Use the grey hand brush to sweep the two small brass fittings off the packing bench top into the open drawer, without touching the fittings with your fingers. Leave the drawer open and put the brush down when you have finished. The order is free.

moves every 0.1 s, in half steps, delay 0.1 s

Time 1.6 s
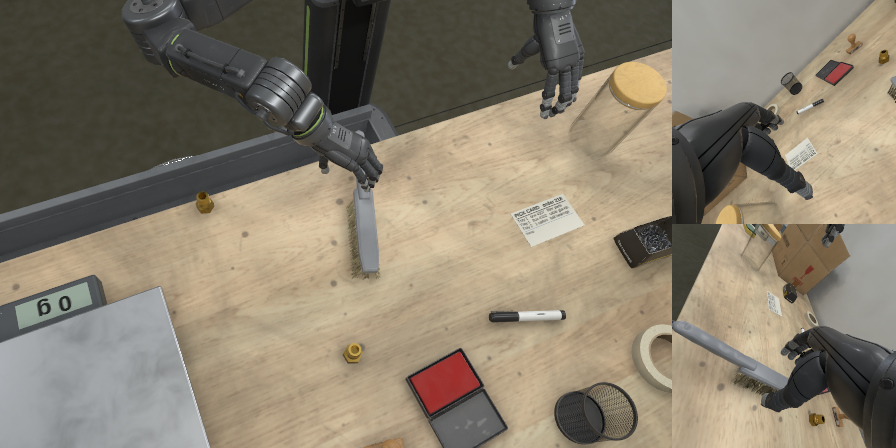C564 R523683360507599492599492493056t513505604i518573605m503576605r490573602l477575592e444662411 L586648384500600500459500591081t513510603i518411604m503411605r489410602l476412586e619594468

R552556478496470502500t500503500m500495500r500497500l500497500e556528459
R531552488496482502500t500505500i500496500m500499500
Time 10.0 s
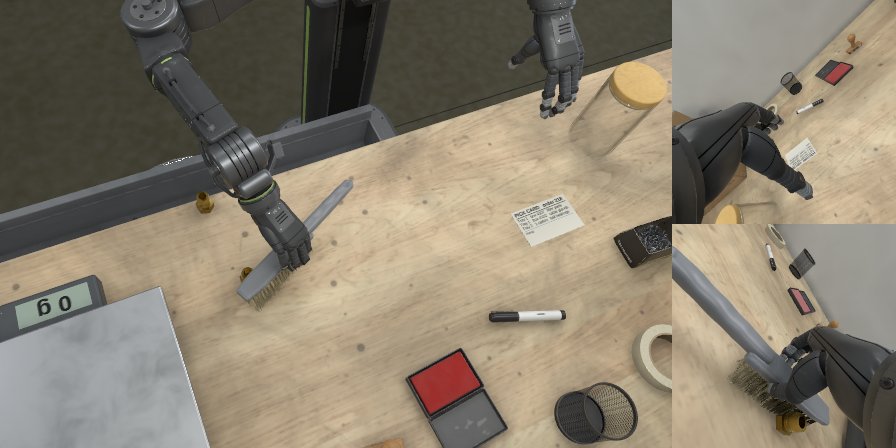C564 R495705338496600491578497437030t512517604i517560605m504560605r489560602l477556592e439663417 L586648384500600500459500591081t513510603i518411604m503411605r489410602l476412586e619594468

R431496564504512504500
R431496564502510504500
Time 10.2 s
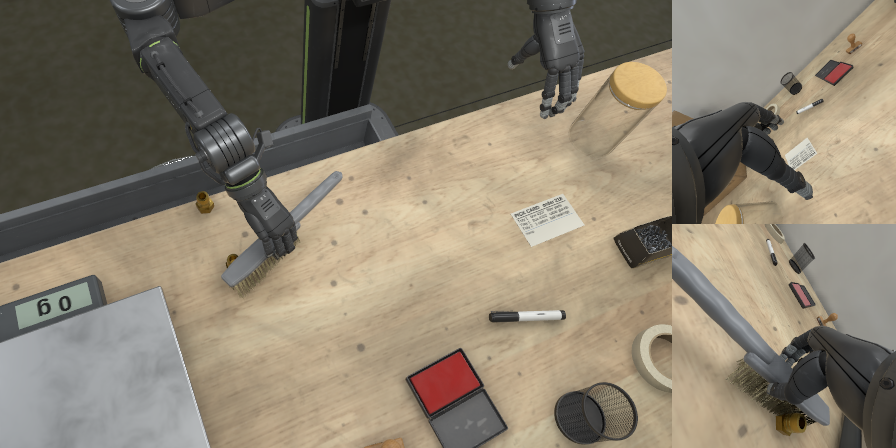C564 R487705345495600492575499434030t512517604i517560605m504560605r489560602l477556592e431657425 L586648384500600500459500591081t513510603i518411604m503411605r489410602l476412586e619594468

R433496566504510502500
R435496568504512502500
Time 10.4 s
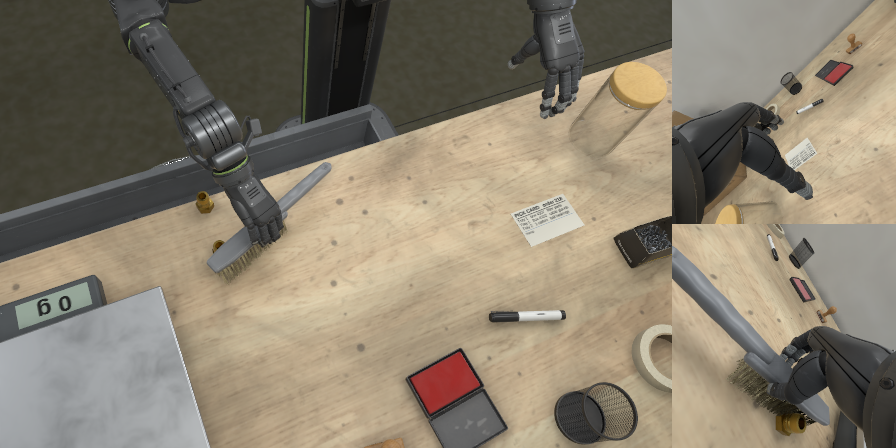C564 R483705349494600493573500432030t512517604i517560605m504560605r489560602l477556592e430654428 L586648384500600500459500591081t513510603i518411604m503411605r489410602l476412586e619594468

R435496568504514504500
R437496568504518504500e476450571
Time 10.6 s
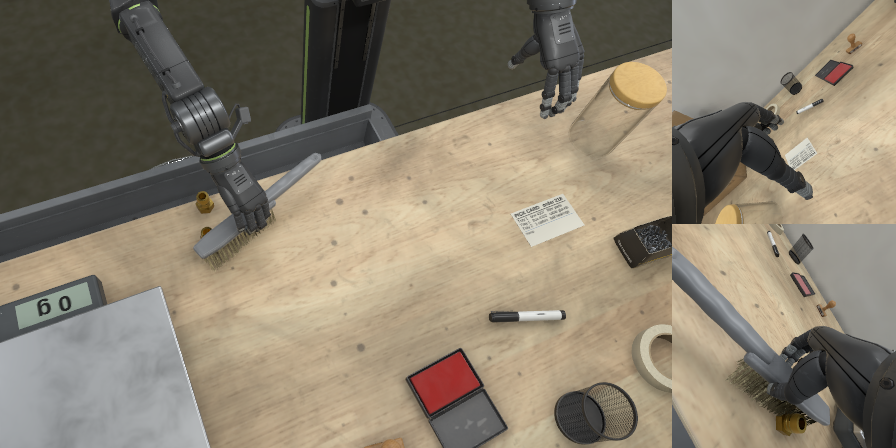C564 R476705356493600494570501429030t512517604i517560605m504560605r489560602l477556592e425647438 L586648384500600500459500591081t513510603i518411604m503411605r489410602l476412586e619594468

R439494567504526504500
R443494563504532504500
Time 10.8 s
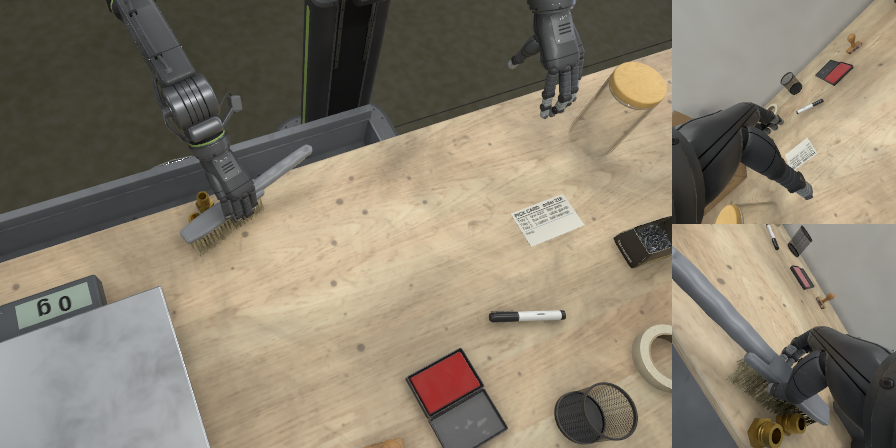C564 R471705360492600495567502426030t512517604i517560605m504560605r489560602l477556592e424644441 L586648384500600500459500591081t513510603i518411604m503411605r489410602l476412586e619594468

R450496556504536504500
R463498545502534502500t503533488
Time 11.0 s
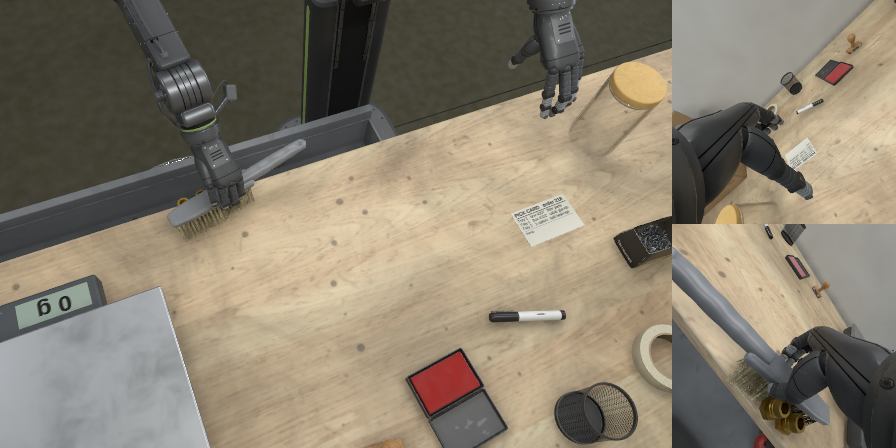C564 R466705366491600497559503419030t512517604i517560605m504560605r489560602l477556592e423640447 L585648384500600500459500591081t513510603i518411604m503411605r489410602l476412586e619594468

R479496529502524502500
R491496513
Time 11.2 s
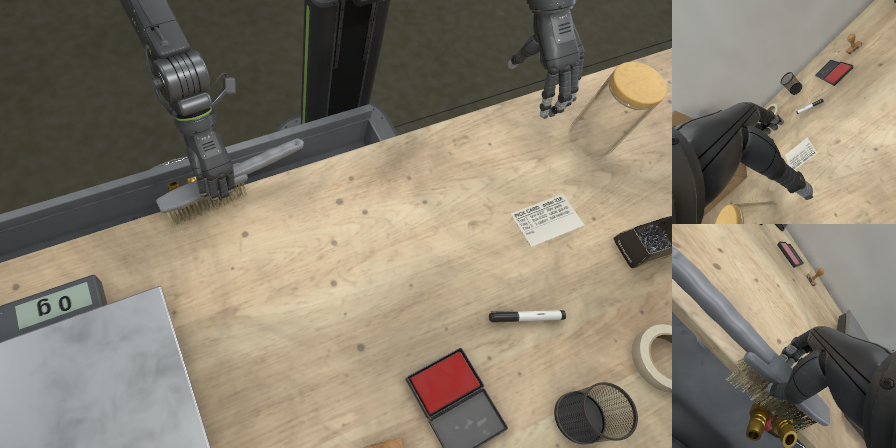C564 R463705369490600499551504414030t513517604i517560605m504560605r489560602l477556592e422636451 L585648384500600500459500591081t513510603i518411604m503411605r489410602l476412586e619594468

hold
R500498502
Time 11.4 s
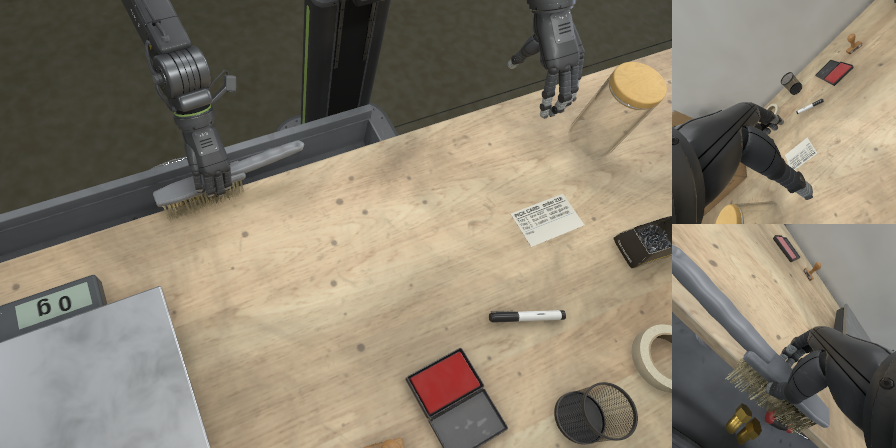C564 R462704370490599500548505412030t513517604i517560605m504560605r489560602l477556592e422635453 L586648384500600500459500591081t513510603i518411604m503411605r489410602l476412586e619594468

hold
hold
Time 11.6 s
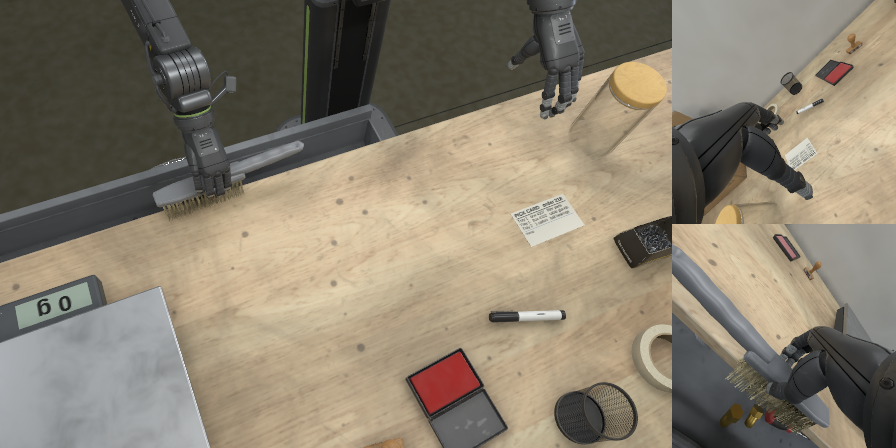C564 R462705370490599500548505412030t513517604i517560605m504560605r489560602l477556592e422635453 L586648384500600500459500591081t513510603i518411604m503411605r489410602l476412586e619594468

hold
hold
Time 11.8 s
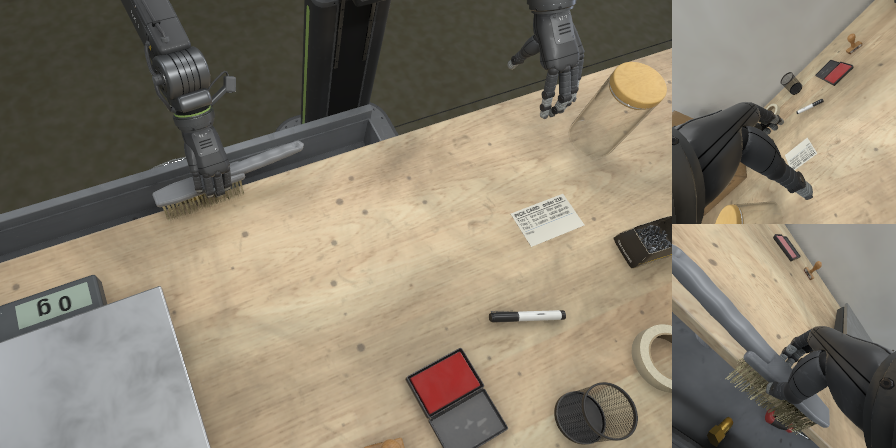C564 R462705370490599500548505412030t513517604i517560605m504560605r489560602l477556592e422635453 L585648384500600500459500591081t513510603i518411604m503411605r489410602l476412586e619594468

hold
hold
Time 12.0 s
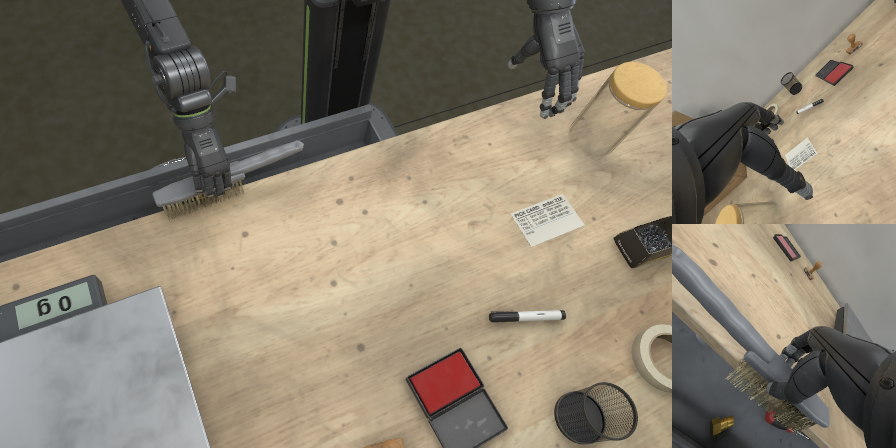C564 R462705370490599500548505412030t513517604i517560605m504560605r489560602l477556592e422635453 L586648384500600500459500591081t513510603i518411604m503411605r489410602l476412586e619594468

hold
hold
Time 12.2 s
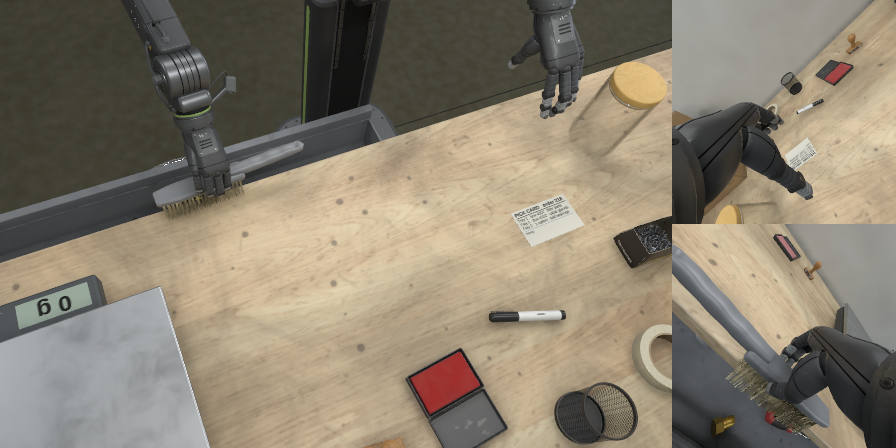C564 R462705370490599500548505412030t513517604i517560605m504560605r489560602l477556592e422635453 L586648384500600500459500591081t513510603i518411604m503411605r489410602l476412586e619594468

hold
R512484501500496500500
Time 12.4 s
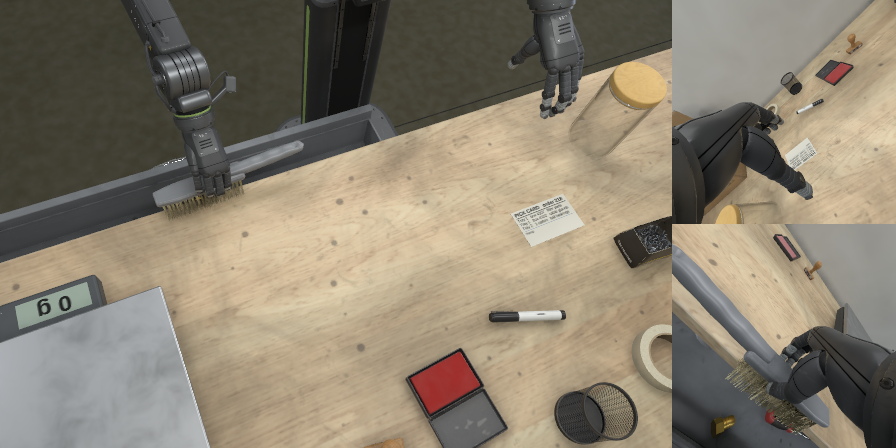C564 R462705370490599500548505412030t513517604i517560605m504560605r489560602l477556592e422635453 L586648384500600500459500591081t513510603i518411604m503411605r489410602l476412586e619594468

R526472497498490500500
R553464490498478498500
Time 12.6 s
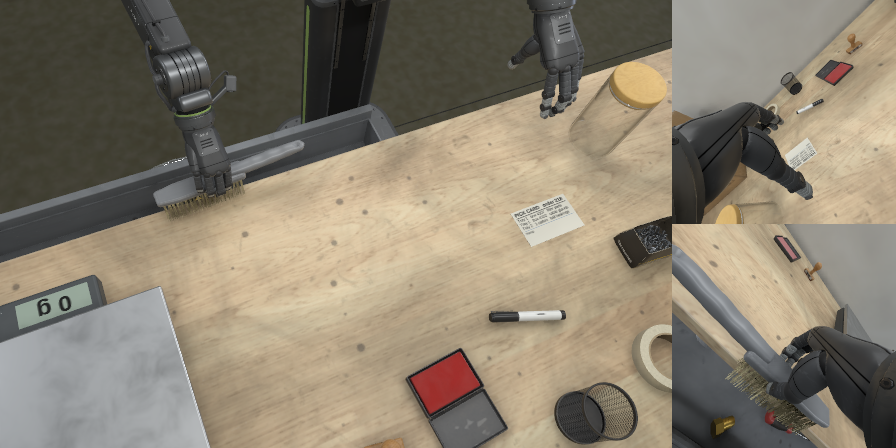C564 R463704370490599500549505413030t513517604i517560605m504560605r489560602l477556592e422635452 L585648384500600500459500591081t513510603i518411604m503411605r489410602l476412586e619594468

R579464483498466498500
R606470478498452496500t500533488r501494498
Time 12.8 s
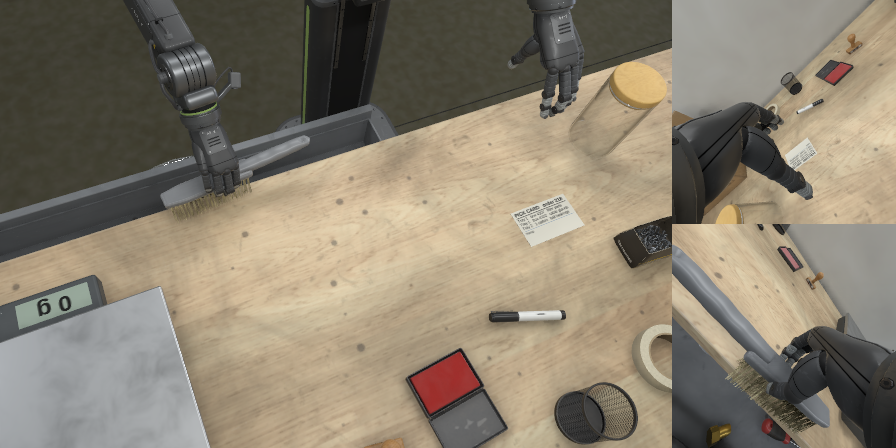C564 R470700368491600498557504418030t513517604i517560605m504560605r489560602l477556592e423637449 L586648384500600500459500591081t513510603i518411604m503411605r489410602l476412586e619594468

R624478474496444496500
R636486472496438496500
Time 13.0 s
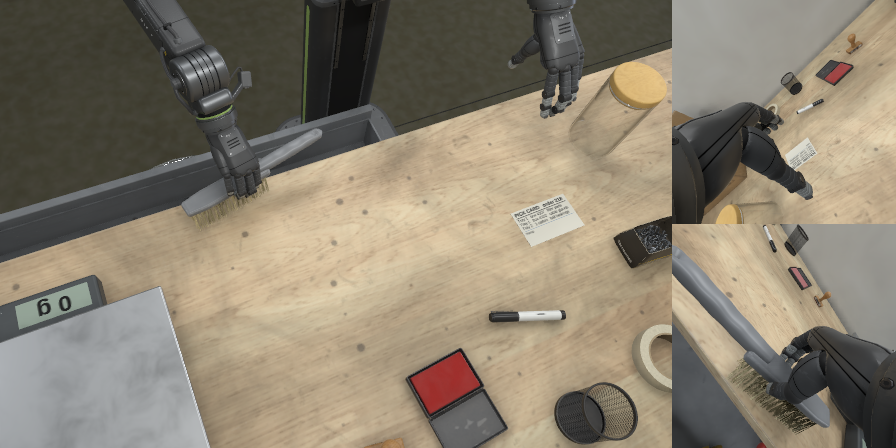C564 R477698366491600497567503425030t513517604i517560605m504560605r489560602l477556592e423639446 L586648384500600500459500591081t513510603i518411604m503411605r489410602l476412586e619594468

R638490474495434494500
R640494478495432494500
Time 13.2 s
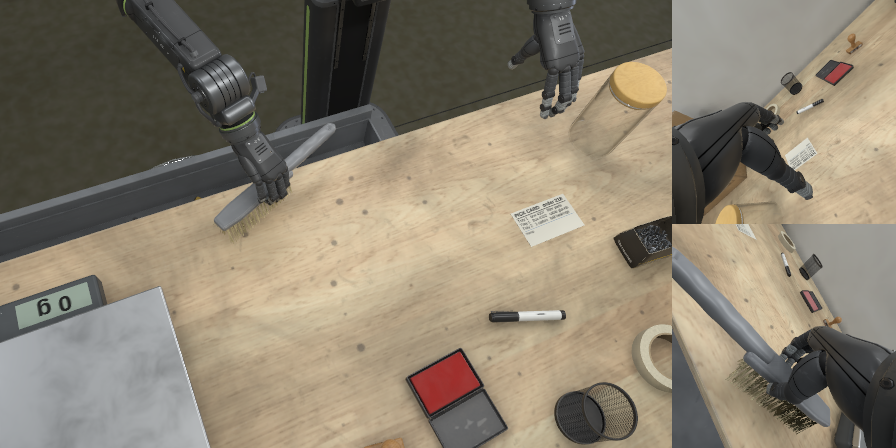C564 R492698363494600494582502443030t513517604i517560605m504560605r490560602l477556592e427649434 L586648384500600500459500591081t513510603i518411604m503411605r489410602l476412586e619594468

R639496480495432493500
R635502483497432492500
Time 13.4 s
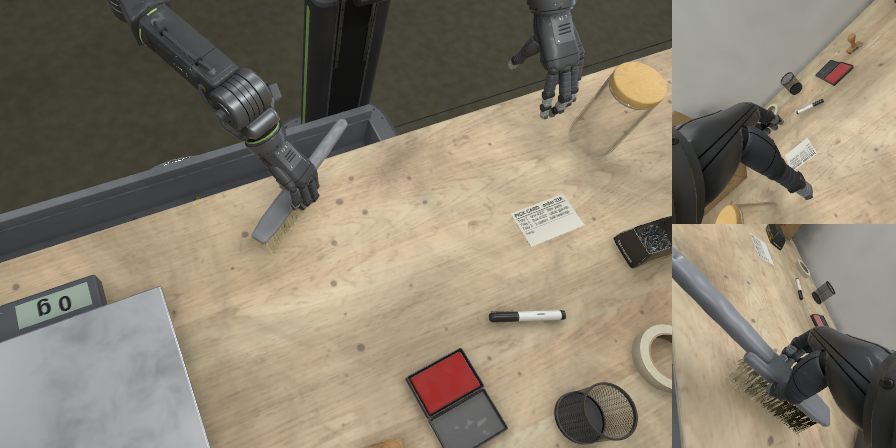C564 R504698361497600492592500462030t513517604i517560605m504560605r490560602l477556592e432657425 L586648384500600500459500591081t513510603i518411604m503411605r489410602l476412586e619594468

R627506483497434492500
R607514488499444494500e580554424
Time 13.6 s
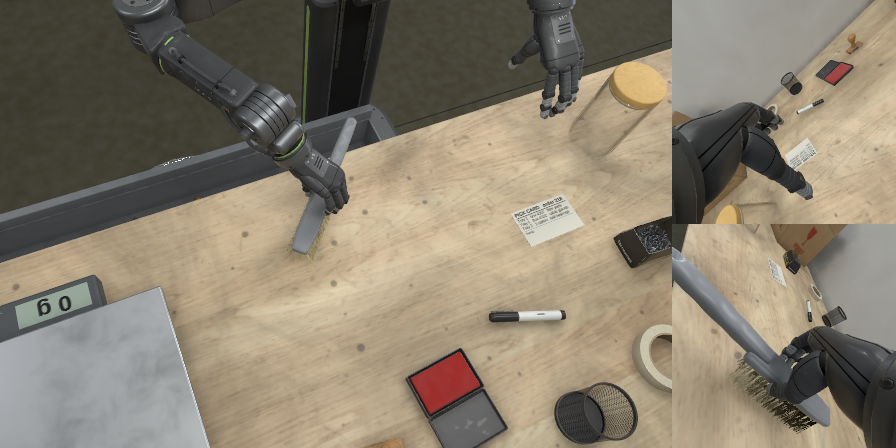C564 R513698359500600491597498476030t513517604i517560605m504560605r490560602l477556592e435660420 L586648384500600500459500591081t513510603i518411604m503411605r489410602l476412586e619594468

R581520491497458494500
R548526497498474496500
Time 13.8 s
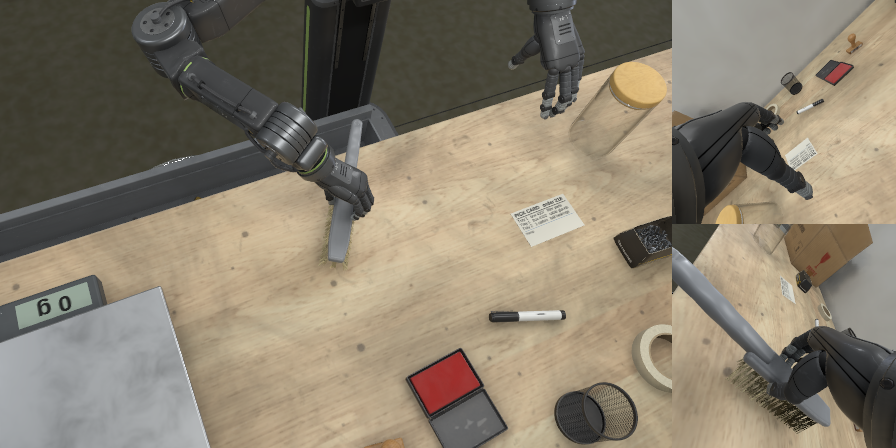C564 R522700358503600492600496493030t513517604i517560605m504560605r490560602l477556592e443666413 L586648384500600500459500591081t513510603i518411604m503411605r489410602l476412586e619594468

R524526501
R508522503
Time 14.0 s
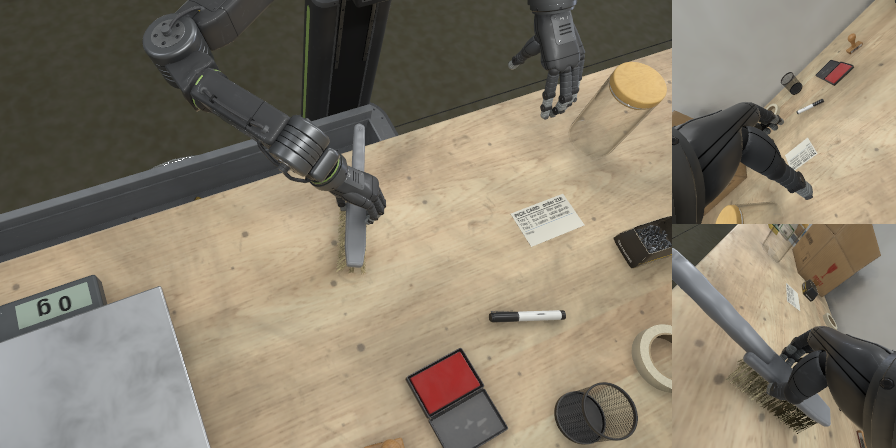C564 R526702357505600491600495500030t513517604i517560605m504560605r490560602l477556592e447668410 L586648384500600500459500591081t513510603i518411604m503411605r489410602l476412586e619594469

R502514504500500500500
R500506502
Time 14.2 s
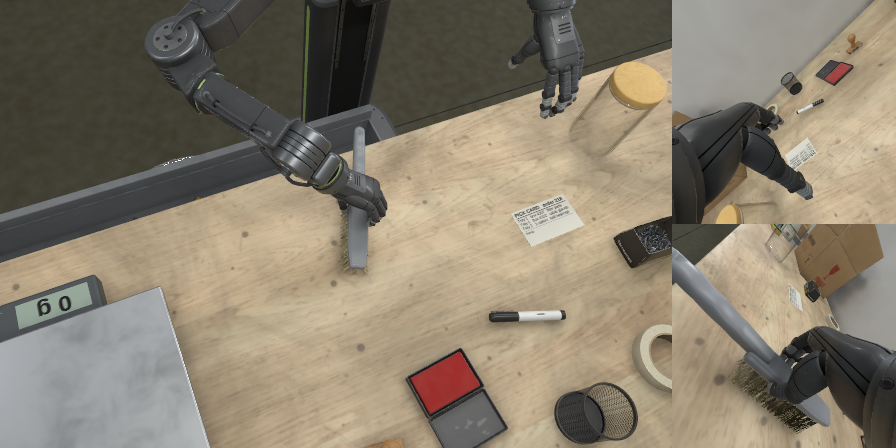C564 R527704357505599491600495501030t513517604i517560605m504560605r490560602l477556592e448669409 L585648384500600500459500591081t513510603i518411604m503411605r489410602l476412586e619594469

hold
hold
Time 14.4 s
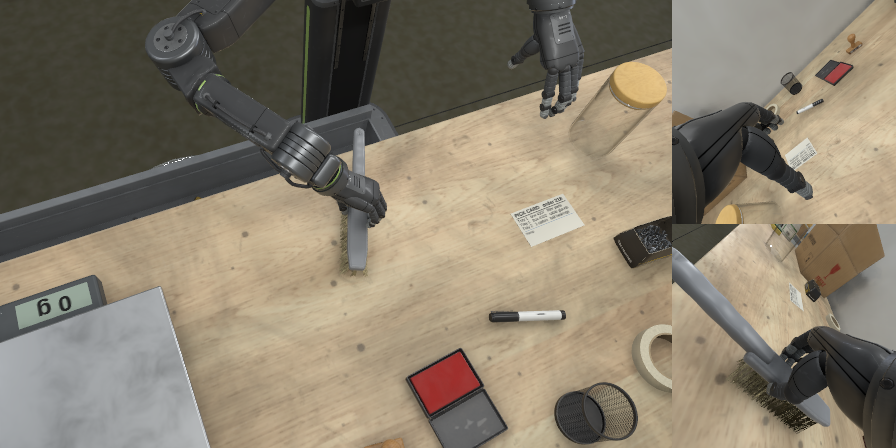C564 R527705357505600492600495501030t513517604i517560605m504560605r490560602l477556592e448670409 L585648384500600500459500591081t513510603i518411604m503411605r489410602l476412586e619594469

hold
R500498504t501525493i500486497m500493498r500496499
Rt500509498i500495499m500497499r500499500
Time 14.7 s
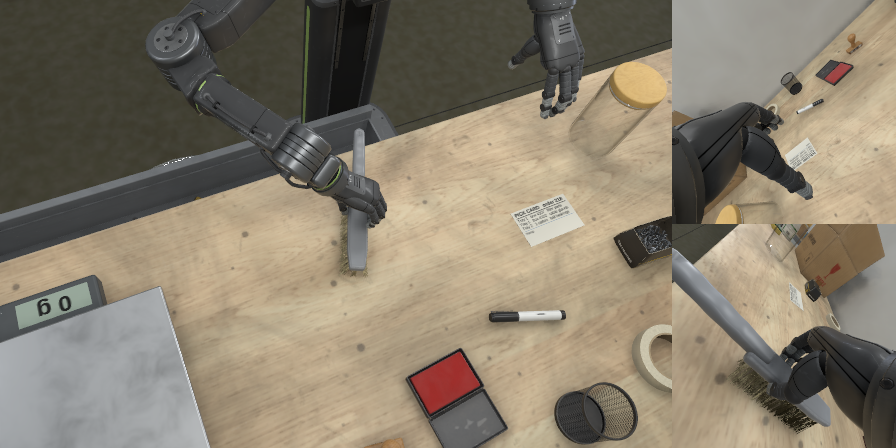C564 R527705357505600492600495501030t513517604i517560605m504560605r490560602l477556592e448670409 L586648384500600500459500591081t513510603i518411604m503411605r489410602l476412586e619594468

Rt500499500i500501500m500501500r500501500l500501500
Rt500499500i500502500r500501500l500502500
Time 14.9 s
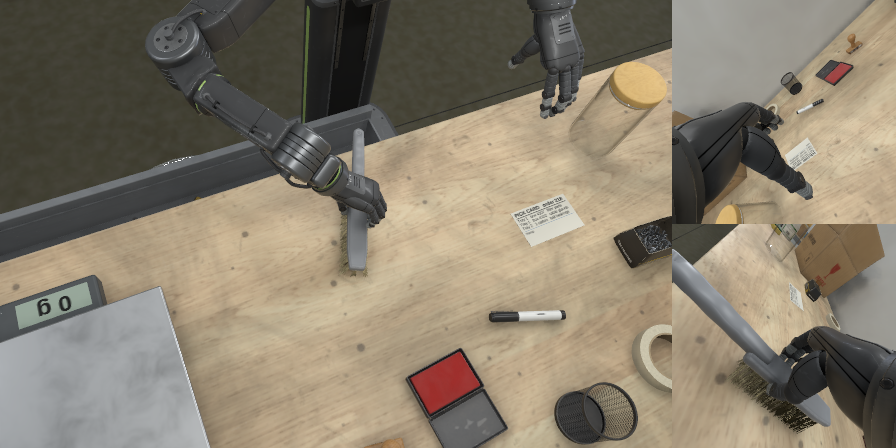C564 R527705357505599492600495501031t513516605i518560605m504560605r490560602l477556592e448670410 L586648384500600500459500591081t513510603i518411604m503411605r489410602l476412586e619594468

Rt500499500i500502500m500502500r500502500l500503500
Rt500499500i500502500m500503500r500503500l500503500
Rt500495499i500505500m500506500r500506500l500507500
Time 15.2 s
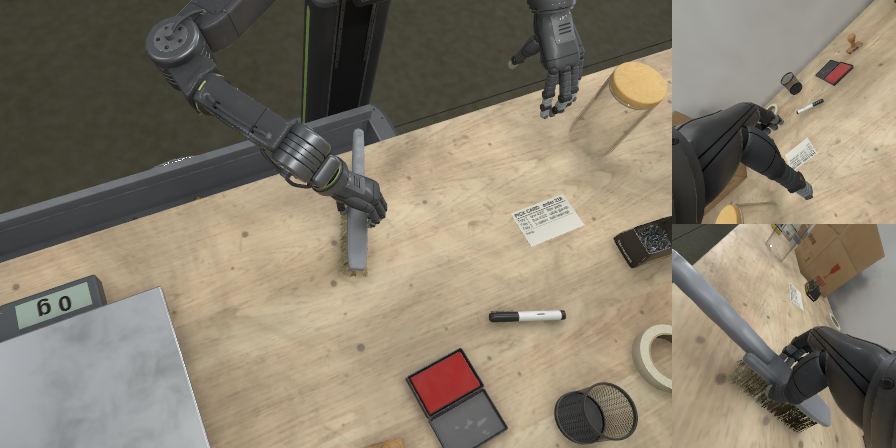C564 R527705357505599492600495501035t513514605i518562605m504561605r490561602l477558592e448670410 L586648384500600500459500591081t513510603i518411604m503411605r489410602l476412586e619594468

Rt500491499i500510500m500510500r500510500l500512500
Rt500494500i500508500m500507500r500507500l501510500
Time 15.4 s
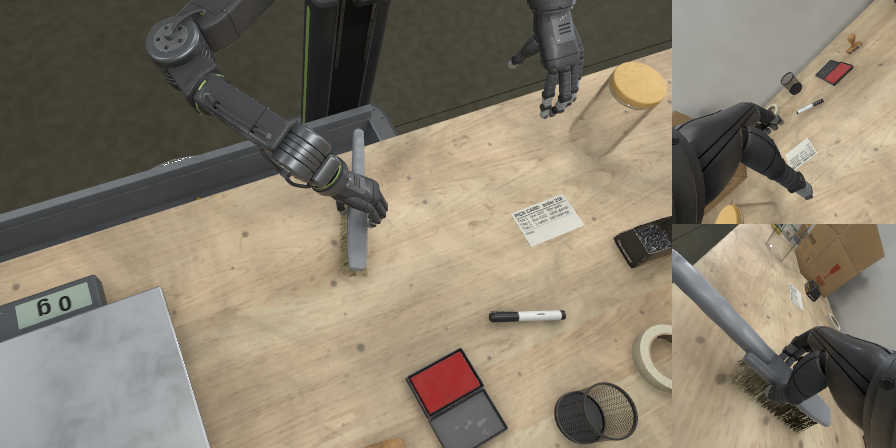C564 R527705357505599492600495501040t513512604i518565605m504565605r490565602l477562592e448670410 L586648384500600500459500591081t513510603i518411604m503411605r489410602l476412586e619594468

Ri500504500
R500496502i500502500m500502500r500502500l501502500
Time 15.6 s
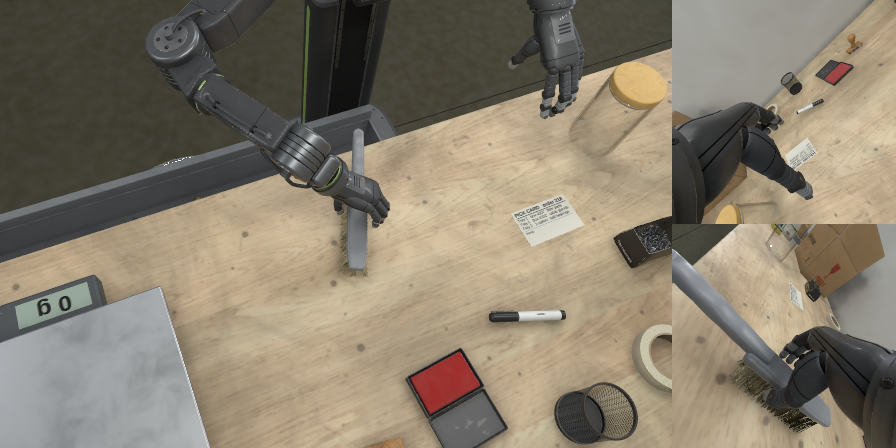C564 R527705357505600492600495501050t513507604i518570605m503570605r490570602l477569592e448670410 L586648384500600500459500591081t513510603i518411604m503411605r489410602l476412586e619594468

R500486502i500501500m500501500l500502500
R500474504t500498500i500502500m500502500r500503500l499505500
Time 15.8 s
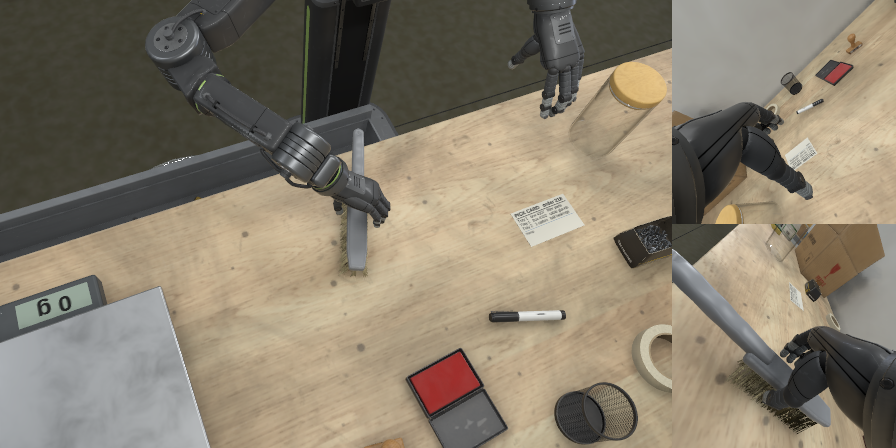C564 R526705357505600492600495501051t513507604i518571605m503571605r490571602l478571592e448670410 L586648384500600500459500591081t513510603i518411604m503411605r489410602l476412586e619594468

R501458506i500502500m500502500
R499442510t500498500i500502500m500502500r500502500l500501500
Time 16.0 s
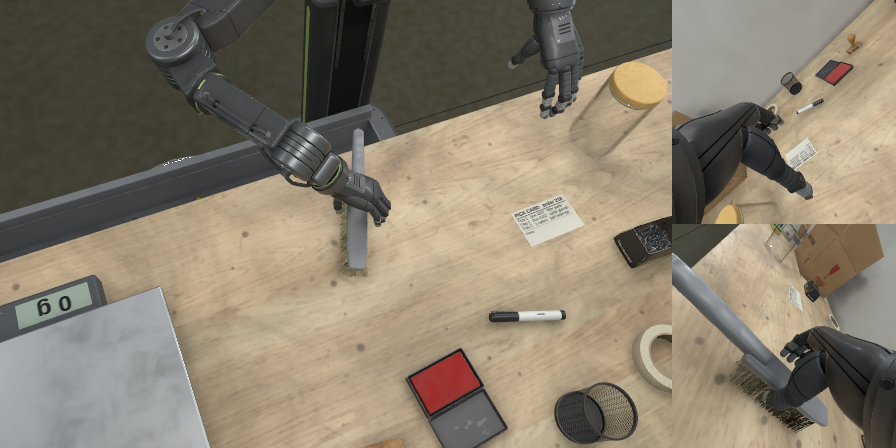C564 R526703357505599492600495501053t513506604i518572605m503572605r489573602l477575592e448669409 L586648384500600500459500591081t513510603i518411604m503411605r489410602l476412586e619594468

R496428515t500497500i500503500m500503500r500503500l500502499
R492416521
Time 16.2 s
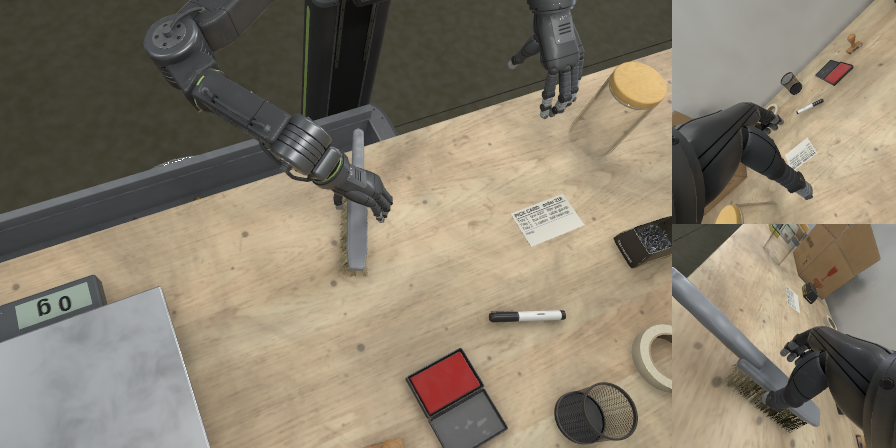C564 R526698358505599492600495501056t513505604i518573605m503573605r489574602l477575592e448667409 L586648384500600500459500591081t513510603i518411604m503411605r489410602l476412586e619594468

R491410525t500496500i500504500m500504500r500504500l500504499
R491410527t500498500i500502500r500502500l500501500e494464499
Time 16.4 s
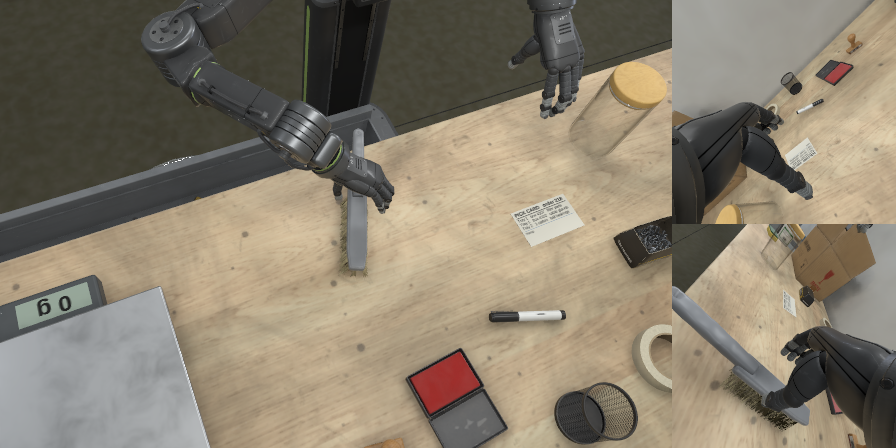C564 R526692359505599491600495501058t513504604i518575605m503575605r489576602l477576591e447666409 L586648384500600500459500591081t513510603i518411604m503411605r489410602l476412586e619594468

R491420525t500497500i500503500m500503500r500503500l500502499e492462501
R492438521i500502500m500502500l500502499e490462503
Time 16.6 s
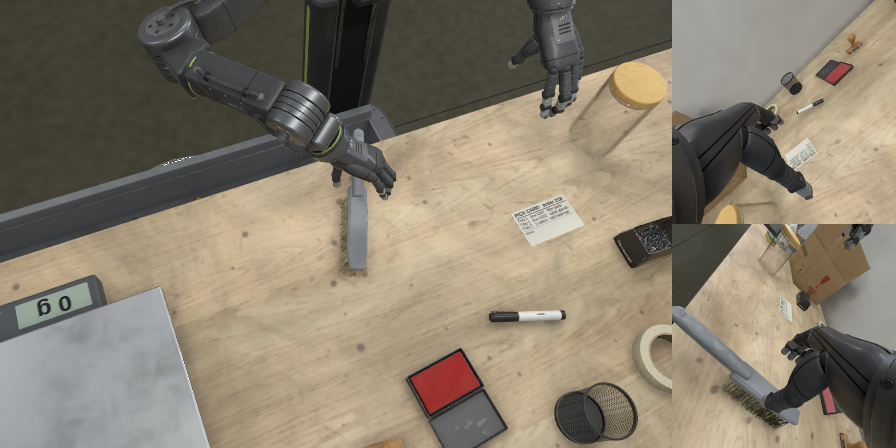C564 R525684361505599491600495501062t513502604i518577605m503577605r489578602l477578590e446663409 L586648384500600500459500591081t513510603i518411604m503411605r489410602l476412586e619594468

R496462515
hold
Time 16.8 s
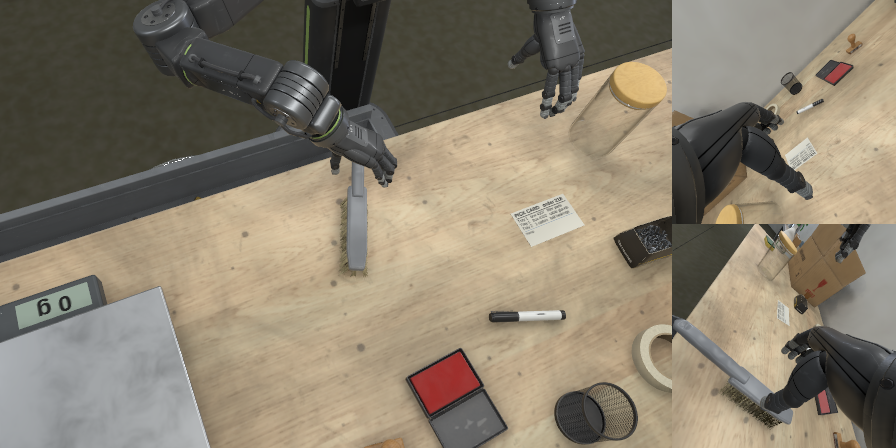C564 R524678363505599491600495501065t513500604i518578605m503578605r489579602l477578591e445660410 L586648384500600500459500591081t513510603i518411604m503411605r489410602l476412586e619594468

hold
hold
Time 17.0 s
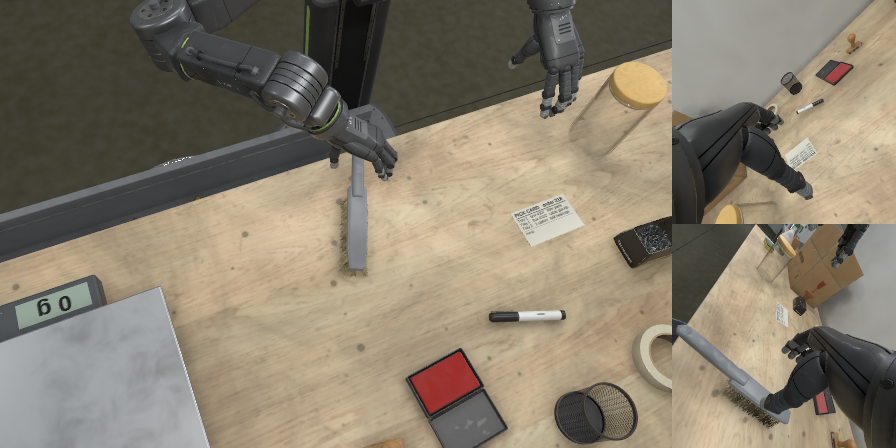C564 R524676364505599491600495501066t513500604i518579605m503579605r489579602l477578591e445658410 L586648384500600500459500591081t513510603i518411604m503411605r489410602l476412586e619594468

hold
hold
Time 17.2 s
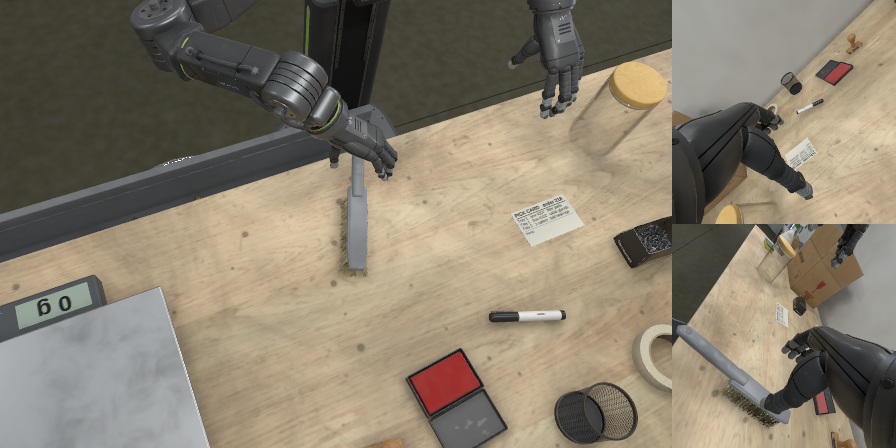C564 R524676364505600492600495501066t513500604i518579605m503579605r489579602l477578591e445658410 L586648384500600500459500591081t513510603i518411604m503411605r489410602l476412586e619594468

hold
hold
